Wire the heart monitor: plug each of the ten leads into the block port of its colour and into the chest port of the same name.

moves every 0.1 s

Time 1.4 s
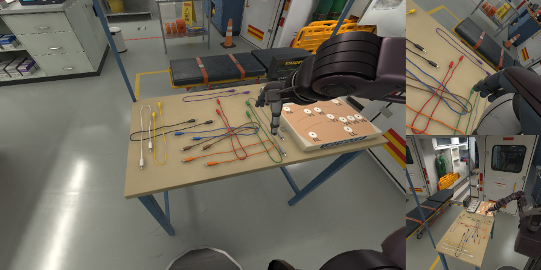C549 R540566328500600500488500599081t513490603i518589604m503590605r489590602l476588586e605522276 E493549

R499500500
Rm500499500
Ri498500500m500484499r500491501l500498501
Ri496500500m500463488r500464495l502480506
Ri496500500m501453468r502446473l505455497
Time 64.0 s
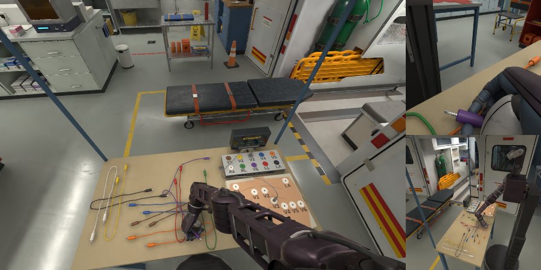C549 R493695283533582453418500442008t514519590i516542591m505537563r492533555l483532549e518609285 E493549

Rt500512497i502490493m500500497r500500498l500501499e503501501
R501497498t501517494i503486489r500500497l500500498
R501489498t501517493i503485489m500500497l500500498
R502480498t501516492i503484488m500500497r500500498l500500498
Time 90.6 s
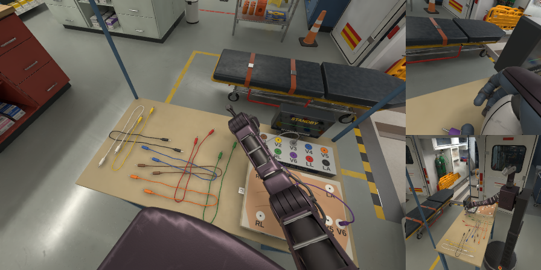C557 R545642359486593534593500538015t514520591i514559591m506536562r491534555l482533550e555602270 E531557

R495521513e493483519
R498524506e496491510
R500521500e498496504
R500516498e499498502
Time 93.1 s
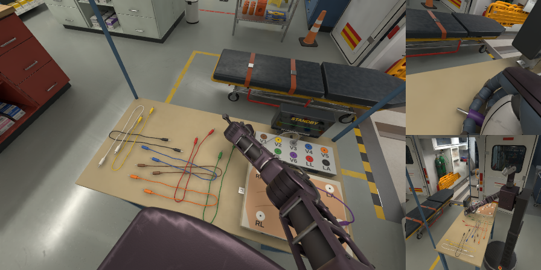C557 R545658361487593533593500537004t515526590i516547592m506536557r492534551l482533546e552595278 E531557

R494494513m500500498r500501498e488486513
R493496518500499500500l500501498e475484516
R493499517m500501498r500501498
R495501511t501505498i501495498
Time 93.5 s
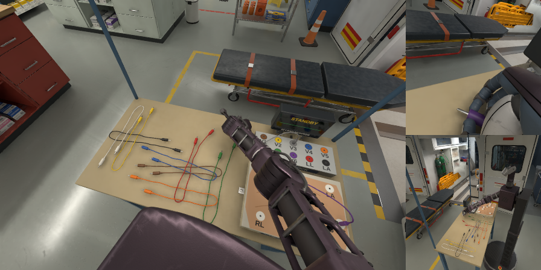C557 R543657367486593533592500538004t514526591i516547591m506537554r492535549l482534544e545590283 E531557

R497501504t501506497i501494497m500501498l500501499
R499501501t501504498i501496498r500501499
Ri500496498
hold
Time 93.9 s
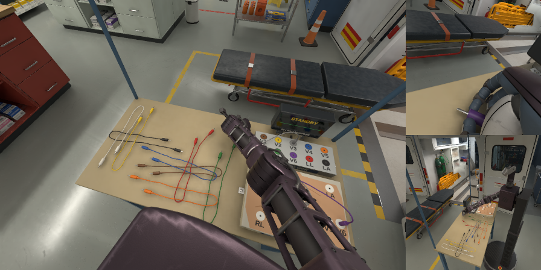C557 R542657368486593533592500538004t515526590i516547592m506538553r492535548l482535543e540588284 E531557

hold
hold
hold
R500498499t500502499i500498499
R500497498t499500500i500499500
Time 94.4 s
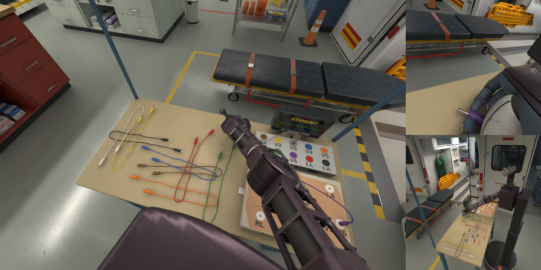C557 R543657368486593533592500538004t515526590i515547592m506538553r492535548l482535543e540588284 E531557

Rt500498500i500502500
R499497499t500495500i500504499
R499487500t500490500i499513499m500499502r500500501l500500501
R500473499501499500500t499489500i498514499m500500505r500500503l501498502e532498497
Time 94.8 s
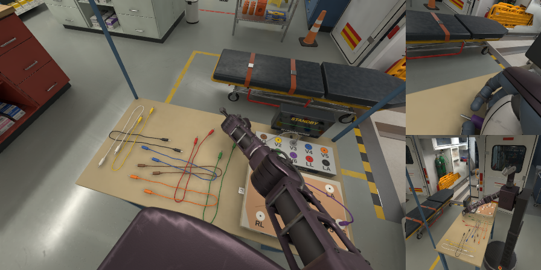C557 R542655368486593533592500538012t515521590i515553591m506537553r492535548l482535544e544589284 E531557

R502460495504496502500t499495500i498510500m500500505r500499503l500498504e554496492
R503455489508492503500m500500505r500497503l500500503e562495487
R505467484511488506500m500500504r500498503l500500502
R506494480514484508500t500501500m500499504r500499503l500500501
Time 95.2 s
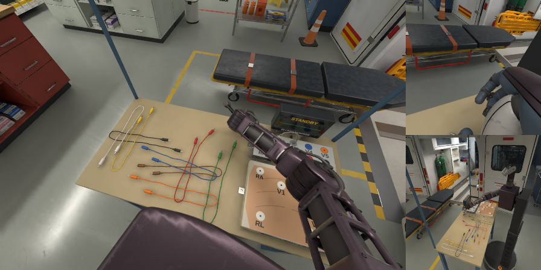C557 R543640365480590540589500546022t513516590i514563591m506537560r492533552l482533547e565588279 E531557

R506518480514483509500l500500501e534523462
R503525486510488506500l500500501
R501519493505493503500r500500501l500500501
R499509498l500500501
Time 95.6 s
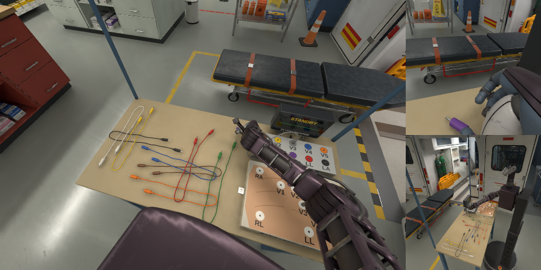C557 R545647360465581547580500560021t514516590i514563591m506536562r492533554l482533548e573595268 E531557

Rr500501501l501500501
Rr500501501l501500501
hold
R499500500
hold
R499495500498501499500
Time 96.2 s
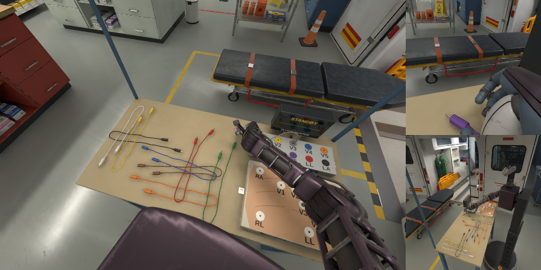C557 R545648360465581547579500561021t514516590i514563591m506536562r492534555l482533550e573595268 E531557

R498486501493502495500
R497482504490503492500
R495489511489502492500
R496501513492502494500
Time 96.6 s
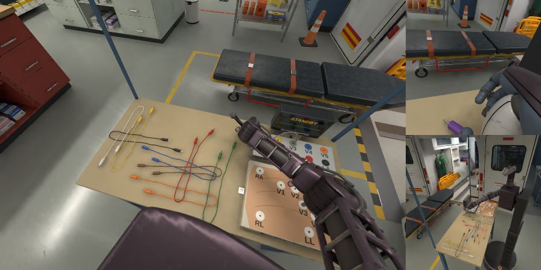C557 R544643361473588538581500558021t514516590i514563591m506536562r492534555l482533550e571591273 E531557

R497514510496501497500
R499520503
R500519499
R500513498500500500500
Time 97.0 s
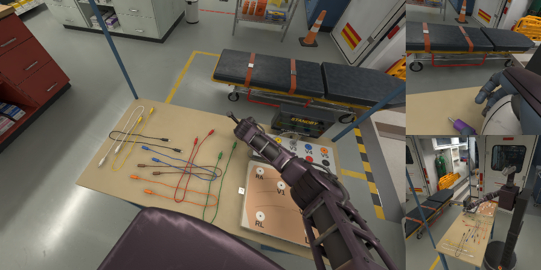C557 R544649364475590535582500558021t514516590i514563591m506536562r492534555l482533550e565592276 E531557

R500507498
hold
R499500499
hold
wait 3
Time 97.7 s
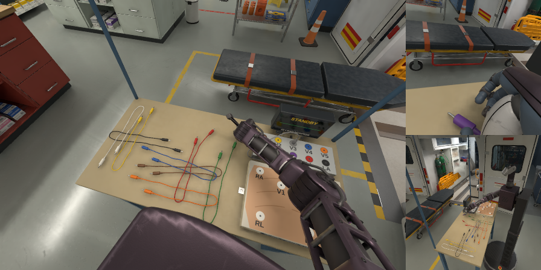C557 R544651363475590535582500558021t514516590i514563591m506536562r492534555l482533550e564593276 E531557

R498499500
hold
hold
hold
R500506498t501505500i501495500e500500501
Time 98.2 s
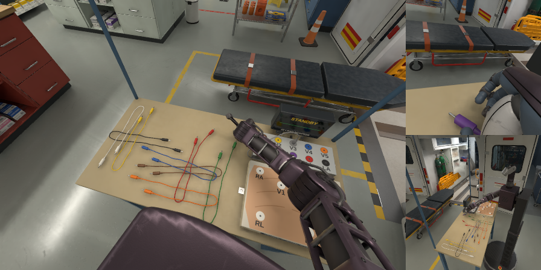C557 R544651364475590535582500558021t514516590i514563591m506536562r492534555l482533550e564593276 E531557

R501512497
R501515497i501495500
R500514497t500502500i500495500
R499509499i500495500
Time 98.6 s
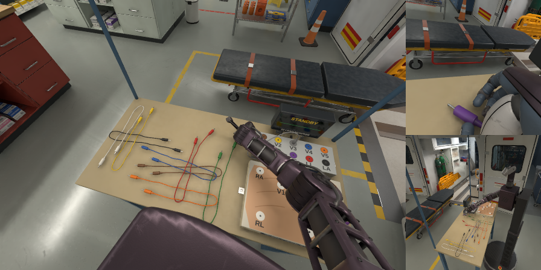C557 R544656363475590535582500558013t514521590i514557591m506536562r492534555l482533550e563594275 E531557

Rt500502500i500495500
R499500500t500503500i500495500
Rt500504500i500495500
Ri500495500
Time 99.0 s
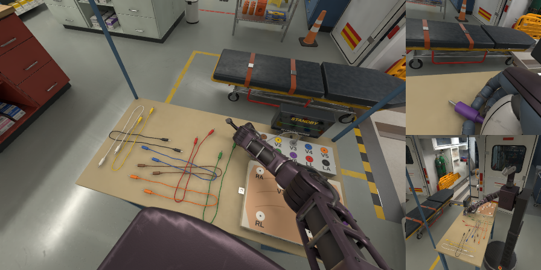C557 R544657363475590535582500558007t514524591i515551592m506536562r492534555l482533550e562594275 E531557

Rt500503500i500495500
Rt500500499i500499499
Rt500499499i500500499
R499499499i500503499
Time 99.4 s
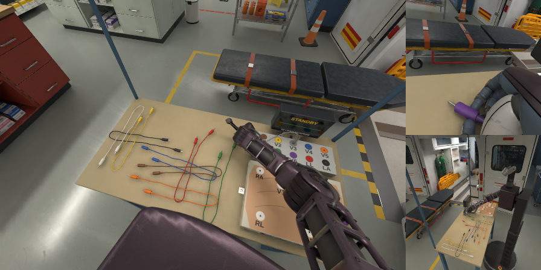C557 R544657363475590535582500558006t514524590i515549592m506536562r492534555l482533550e562594275 E531557

R499498499t500499500i499506500
Ri499506500
R499498500
hold
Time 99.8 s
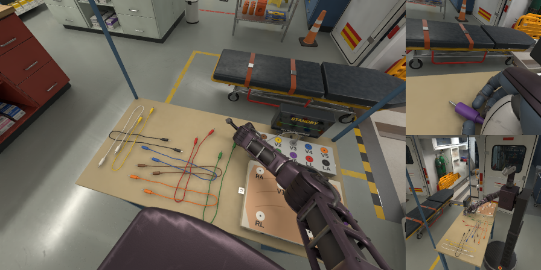C557 R544657362475590535582500558010t514523590i514555592m506536562r492534555l482533550e562594275 E531557

hold
hold
hold
R499499500t501505500i501495500
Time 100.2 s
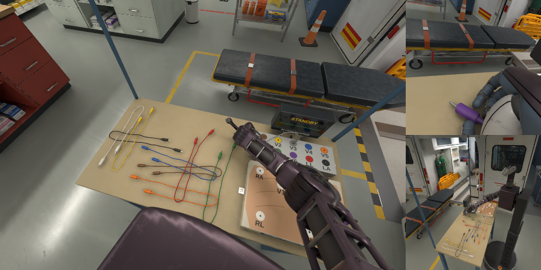C557 R544657363475590535582500558010t514523590i514555592m506536562r492534555l482533550e562594275 E531557

hold
Rt500504500i500495500
Rt500500501i500497500
Rt500500499i500497499
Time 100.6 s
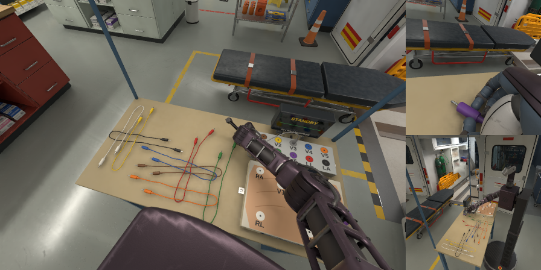C557 R544657363475590535582500558004t515527591i515551592m506536562r492534555l482533550e562594275 E531557

Rt500503498i501495498m500500497r500500497l500500498
hold
Ri501495498
Rt501504499m500500497r500500498l500500498
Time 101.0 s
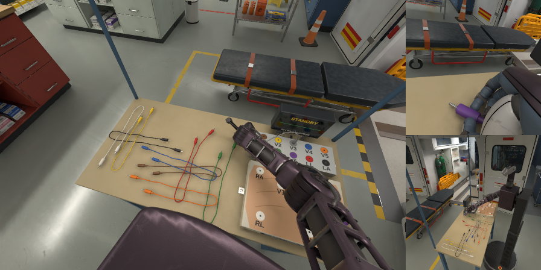C557 R544657363475590535582500558004t515527590i515549592m506536560r492534553l482533548e562594275 E531557

Rr500500498
Rm500500497r500500498l500500498
Rt500505498m500500497r500500498l500501498
hold
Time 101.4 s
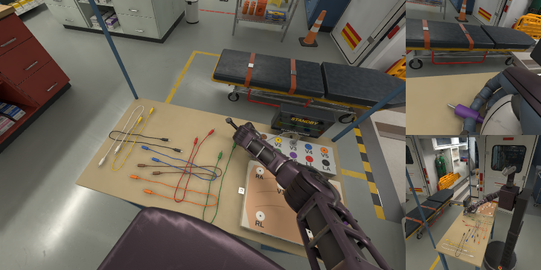C557 R544657363475590535582500558003t515527590i515549592m506536556r492534551l482533546e562594275 E531557

R500493500t501509496i502492496m500501499r500501498
R500483499500499499500t502514493i503487492
R503468498497493496500t502516492i503484490m500501499l500501499
R508454495493482492500r499501499e537472502
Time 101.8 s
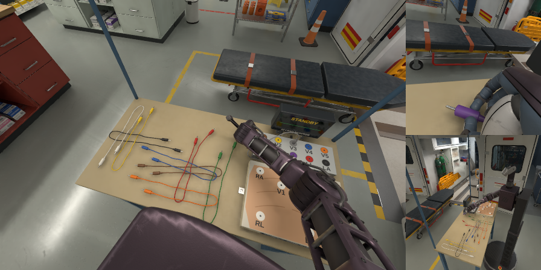C557 R544653362475591535581499559002t514528590i515548592m506537555r492535549l482534545e566592275 E531557

R514444491490472488500t503516492m500500498r499501498l500501498e547458502
R520440486488465483500t503516491e550449499
R524444482488462479500r500501499e545447496
R528451478488461475500
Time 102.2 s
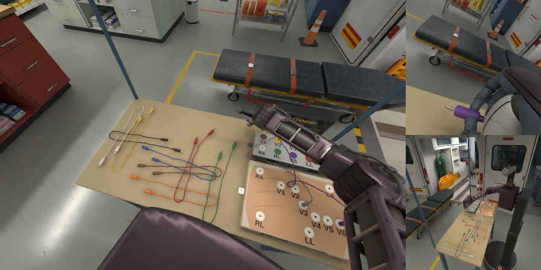C557 R552630357487598512548496587002t514528590i515548592m506537553r491536547l482535543e583575275 E531557

R531460474490462472500
R535469470492464470500
R539477467495468466500
R544483463497472462500e529470472
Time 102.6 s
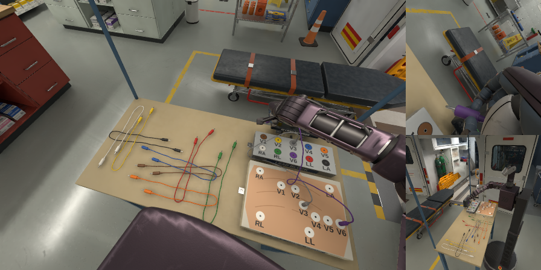C557 R567617346524597504501496600002t514529590i515548592m506537553r491536547l482535543e597559268 E531557

R546492461500479460500e525479471
R549503460504485458500e521494470
R544518465506492464500
R536534475507496475500
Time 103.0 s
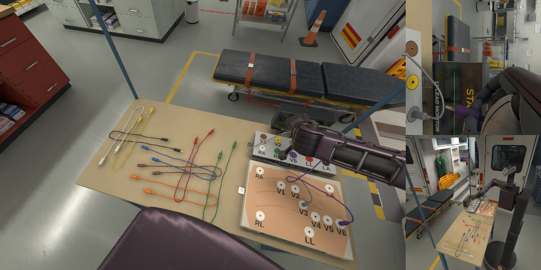C557 R585615334564576516478499597002t514529590i515548592m506537553r491536547l482535543e605556257 E531557

R525544485505498485500
R515547493504499492500e494531496
R506542497502500496500
R501531499
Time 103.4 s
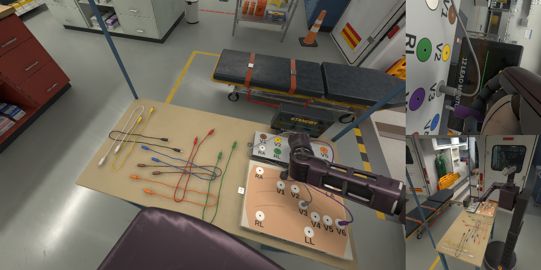C557 R595633328577560522475497597002t514529590i515548592m506537553r491536547l482535543e604568254 E531557

R499519499
R499508500
hold
hold
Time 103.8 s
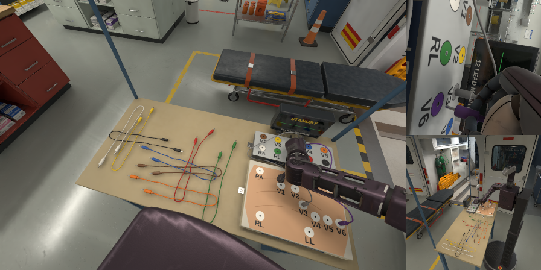C557 R595639328577560522475496597002t514529590i515548592m506537553r491536547l482535543e602571255 E531557

hold
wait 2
R498501499498500499500
R497503499497500498500
R497505499
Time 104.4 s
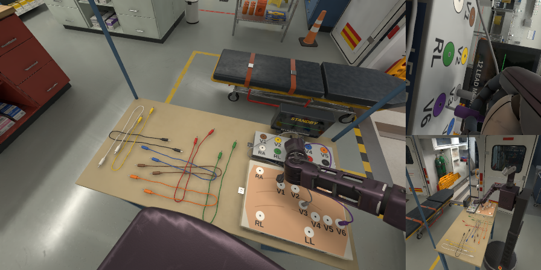C557 R595639328578560520475499597002t514529590i515548592m506537553r491536547l482535543e602571255 E531557

R498506500
R499506500
R499506500
R499506499
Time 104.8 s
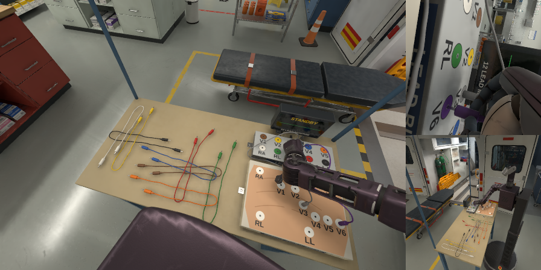C557 R595642328578560520475499597002t514529590i515548592m506537553r491536547l482535543e601573256 E531557

R498506499
R498505499
hold
hold
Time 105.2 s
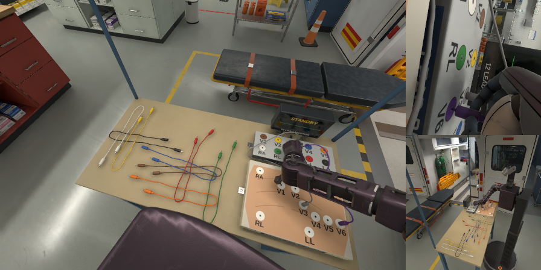C557 R595643328578560520475499597002t514529590i515548592m506537553r491536547l482535543e601574256 E531557

hold
hold
hold
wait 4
R499501499500500501500t502514493i503486491m500501500
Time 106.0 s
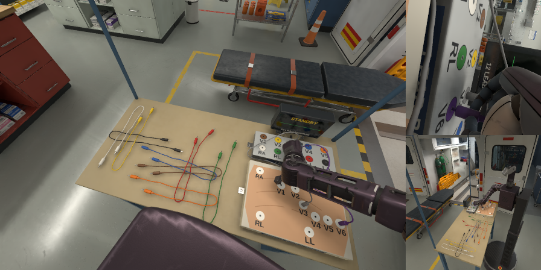C557 R595643328578560520475499597002t514529590i515548592m506537553r491536547l482535543e601574256 E531557

Rt502512494i503487492
R499502499t502511495i502488493
hold
R499502499500500500500t502510496i501489494
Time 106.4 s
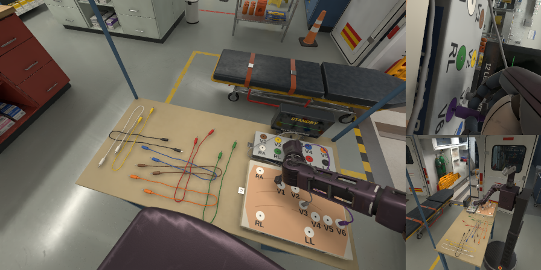C557 R595643328577560521475499597002t513529590i519549593m506538553r491536547l482535543e601574256 E531557

hold
hold
hold
Rt502509496
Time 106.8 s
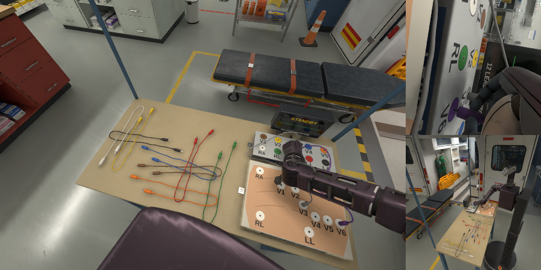C557 R595644328577560521475499597002t513529590i515549593m506538553r491536547l482535543e601574255 E531557

Ri502490494
hold
R499500500t501505498i501495497
Rt500500501i500499500
R499497500500500499500t500498500i500502500
R500492501500500497500t500495500i499504500
R500488501500500496500e501492504
R500487501500500496500t500498500i500502500
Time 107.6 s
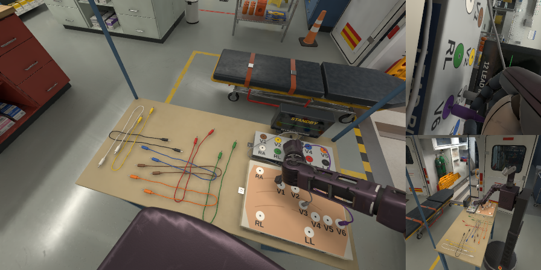C557 R595641328579558520475500597008t513525590i515552593m506538553r491536547l482535543e601573256 E531557

R499490501500500497500t501501500i500502499m500499504r500498502l500499503
R499495501500500498500i500501499m500498506r500499503l500499502
R499498500m500498506r500498506l500499503
Rm499500505l501498503
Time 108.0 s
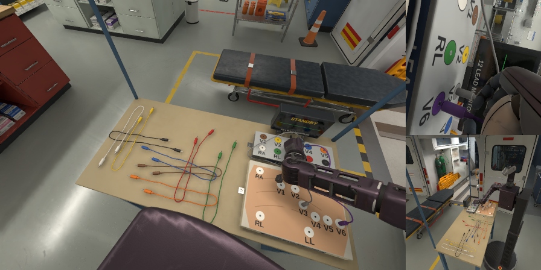C557 R595639328580556520475500597007t514525590i515554592m506536557r492535550l481534545e601572257 E531557

Rm499500504r500500503l501498503
Rt501504500i501495500r500500503l501499504
hold
R499500500i500495500
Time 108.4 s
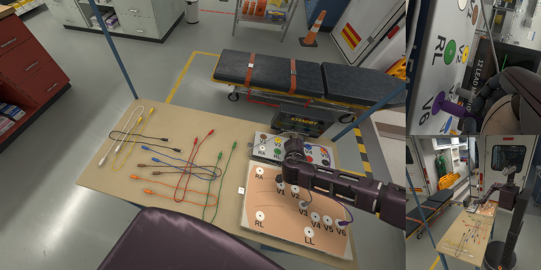C557 R595639328580556521475500597003t515528590i515550592m505536562r492534555l482533549e601572257 E531557

Ri500495500
Rt500502500i501495500
Rt500502500i501495499
Rt500503500i501495499
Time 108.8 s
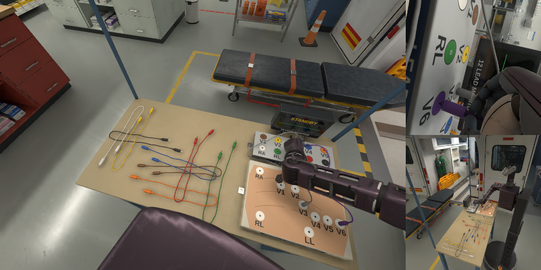C557 R595639328580556521475500597000t515530591i516546592m505536562r492534556l482533550e601572257 E531557

Rt500502499i500496498
Rt501509495i502490494m500500498r500500498l500500498
Rt502516491i503485489m501500497
Rt502517490i504484488r500500497
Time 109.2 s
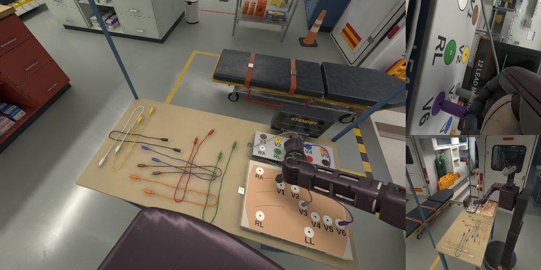C557 R595639328580556521475500597000t515531590i516544592m505536560r492534554l482533548e601572257 E531557

R499500500m500500497l501500498
Rt502513493i503487492r500500498
Rt501508496i502491495m500500497r500500498l501501498
R499501500r500500498l500500498
R499503500t501510495i502490493m500500497r500500498l500500498
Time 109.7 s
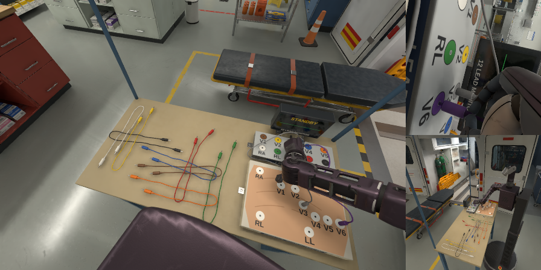C557 R595639329580556521475500597000t515531591i516544593m506536556r492534551l483533546e601572257 E531557

R499505499t502512494i503488492r500500498l500500498
R499508498t502513492i503487490r500500498
R500510498t503515491i504485489m500501499r500501498l500501499
R500512498t503516490i504484488m500501499l500501499
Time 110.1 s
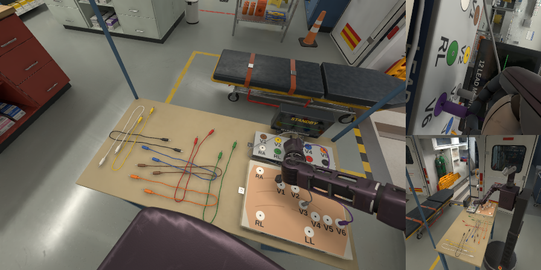C557 R596640329581555521475499597000t513531590i516545592m505536554r492534549l482533544e601573257 E531557

R500514498i504483487m500501499
R501512498m500501499r500501499l500501499
hold
hold
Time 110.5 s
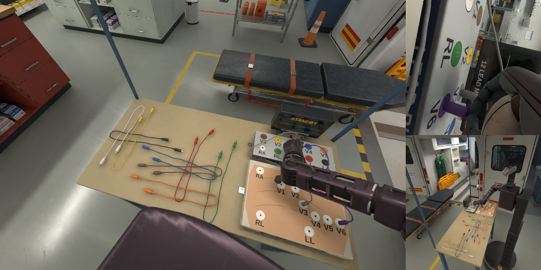C557 R596641329581555521475499597000t513531590i516545592m505538553r492535547l482535543e601574257 E531557

R500504499496500508500i504483488
R500499500494500515500t503510494i503490492m500499502r500500501l500500501
R500498500494500520500t501498499i500503497m500498506r500499503l501499505
R499496499495500519500t500490501i498513499m500498507r500499506l500499504
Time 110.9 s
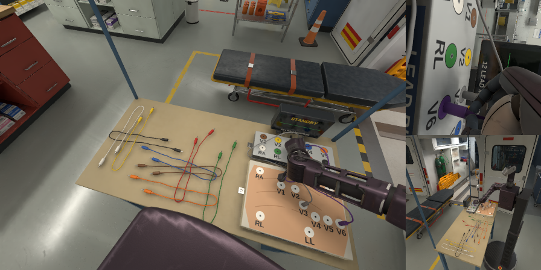C557 R595641328573566518475500597000t514531590i516545592m505537554r492535548l482535543e603570254 E531557

R493487498497500513500t500487502i498514500m500500507r500499504l500498505e508482496
R488475498
R485462497t500496500r500500502
R487452496i500501500l500500501
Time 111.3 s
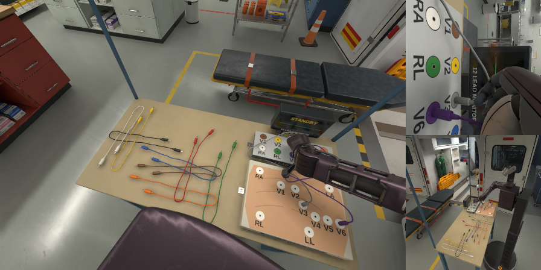C557 R591633327562577516475500597016t514519591i514560591m505537562r492534553l482532549e606563253 E531557

R492450497i500499500e508469496
R497453498i500499500r500500502
R500466499
R500477500
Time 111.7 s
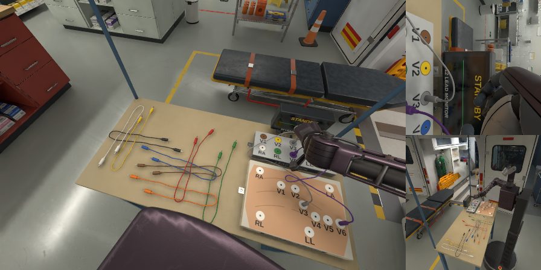C557 R590615326562576516475500597016t514520591i514559591m505537562r492534555l482533550e609552251 E531557

R499489500
hold
hold
hold
E492500
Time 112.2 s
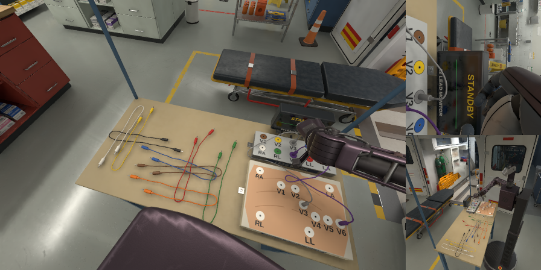C557 R590613326562576516475500597016t514520591i514559591m505537562r492534556l482533550e609551251 E531557

E471500
E439500
E404500
E376500
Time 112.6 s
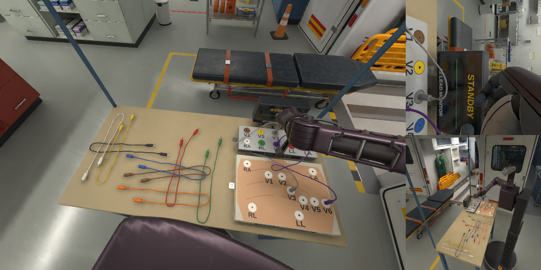C557 R570613342558576528457500590016t514520591i514559591m505537562r492534556l482533550e604551272 E519557

E360500
E358500
E370500
E395500
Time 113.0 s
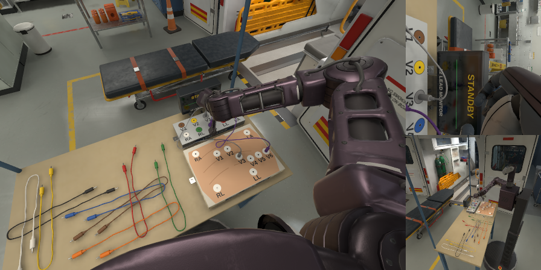C557 R500613363533576555414500551016t514520591i514559591m505537562r492534556l482533550e567551322 E486557

E432500
hold
hold
hold
